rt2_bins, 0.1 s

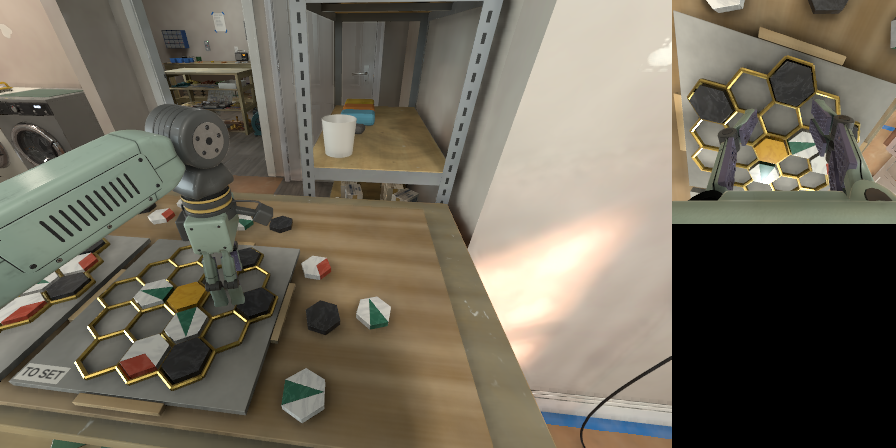R 545 240 86, 0 1 -100, -95 -31 -1, 68. Base. Head 8 35. Camera 243 13 431, 81 12 -57, 15 -99 0

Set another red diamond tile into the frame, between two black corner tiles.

0 140 115 127 128 128 119 111 128 128 128 128 128
